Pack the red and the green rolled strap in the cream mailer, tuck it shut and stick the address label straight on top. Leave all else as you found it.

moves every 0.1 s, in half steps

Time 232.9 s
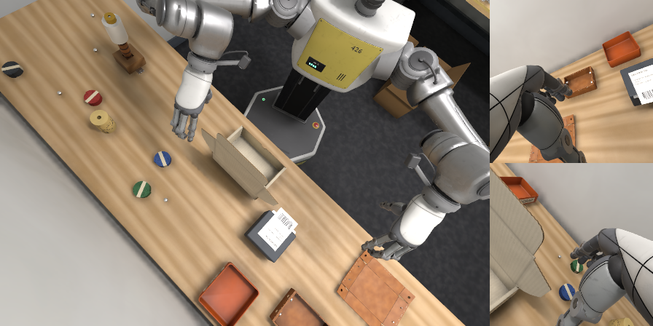C572 R492651327500600500458500409104t509490633i525612635m507613635r489613631e459636416 L606642257500600500543500590104t509510633i525388635m507387635r489387631e694636290

R501498502 L501498502
R501494502 L501494502
R501484502e501488496 L502486501e496488499
R501472502e501476496 L502472501e499474498
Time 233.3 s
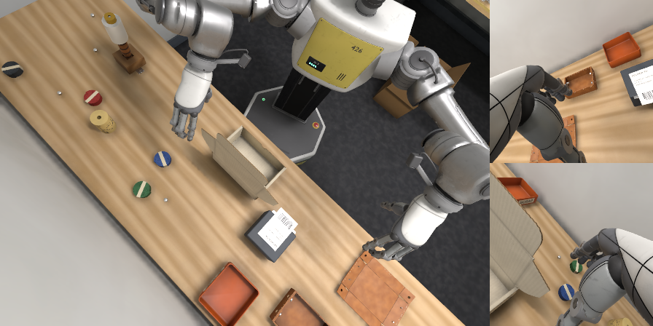C572 R492649327500600500458500409104t509490633i525612635m507613635r489613631e459634416 L606640256500600500543500590104t509510633i525388635m507387635r489387631e694634290

R501458502e501464496 L501458502e497464497
R501450502e502456494 L501448504e497456497
R502444501e502452494 L501444502e497454497
R502446501e502452494 L502446501e496452499
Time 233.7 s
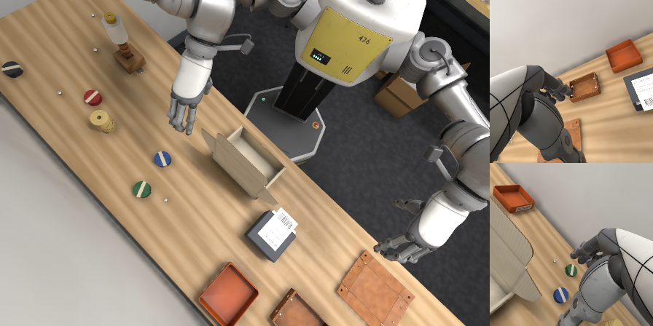C572 R492638327500600500458500409104t509490633i525612635m507613635r489613631e459625416 L606629257500600500543500590104t509510633i525388635m507387635r489387631e694625290

R502458501e501462496 L501460502e496462499
R501468502e501472496 L501468502e499472498
R501464502e499468496 L501464502e499468498
R501456502e501460496 L501456502e499460498
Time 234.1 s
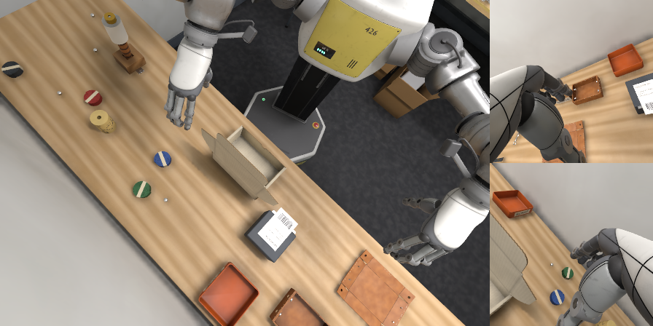C572 R492630327500600500458500409104t509490633i525612635m507613635r489613631e459617416 L606621257500600500543500590104t509510633i525388635m507387635r489387631e694617290

R501450502e501456496 L501452502e496456499
R501460502e501464496 L501460502e496464499
R502470501e501472496 L501470502e497474497
R502468501e499470496 L502466501e498470499
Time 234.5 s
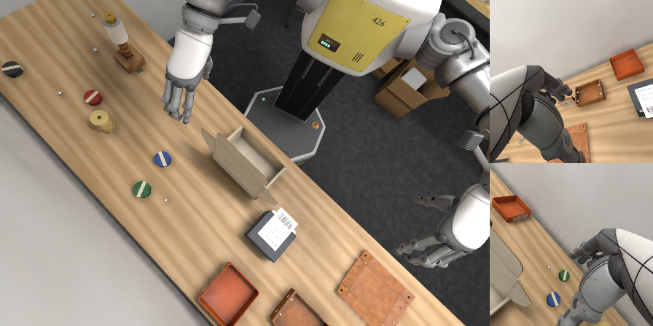C572 R492622327500600500458500409104t509490633i525612635m507613635r489613631e459609416 L606614257500600500543500590104t509510633i525388635m507387635r489387631e694609290

R501462502e501466496 L502462501e499466498
R501456502e501460498 L501456502e499462498
R501460502e501460498 L501460504e501460498
R501470502e500468500 L501470502e502468499
